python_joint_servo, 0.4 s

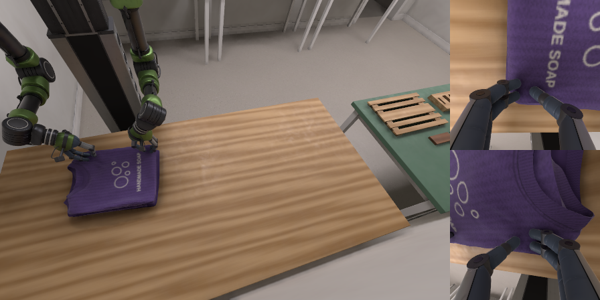R joints -1 -19 119 57 -89 102, 351 -82 874, 3 30 -95, -11 -95 -31, 14, tips 0 -16 145, 12 15 147, -12 15 147. L joints 0 -12 117 42 -106 95, 371 151 865, 0 0 -100, -11 -99 0, 14, tips 0 16 145, 12 -15 147, -12 -15 146. Torso joints 669. Base. Camera 924 282 1663, -49 22 -84, 29 95 8
right.servo_j([-0.014, -0.339, 2.078, 0.996, -1.553, 1.782])
right.gripper.move(0.014)
right.move_thumb(0.000, -0.016, 0.145)
right.move_index(0.012, 0.015, 0.147)
right.move_middle(-0.012, 0.015, 0.147)
left.servo_j([0.004, -0.215, 2.046, 0.725, -1.842, 1.650])
left.gripper.move(0.014)
left.move_thumb(0.000, 0.016, 0.145)
left.move_index(0.012, -0.015, 0.147)
left.move_middle(-0.012, -0.015, 0.146)
torso.move(0.669)
base.move(0.000, 0.000, 0.000)

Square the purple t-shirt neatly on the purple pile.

right.servo_j([-0.013, -0.349, 2.084, 0.997, -1.551, 1.779])
right.gripper.move(0.015)
right.move_thumb(0.000, -0.016, 0.146)
right.move_index(0.012, 0.015, 0.146)
right.move_middle(-0.012, 0.016, 0.146)
left.servo_j([0.004, -0.215, 2.044, 0.726, -1.841, 1.649])
left.gripper.move(0.015)
left.move_middle(-0.012, -0.016, 0.146)
base.move(0.000, 0.000, 0.001)
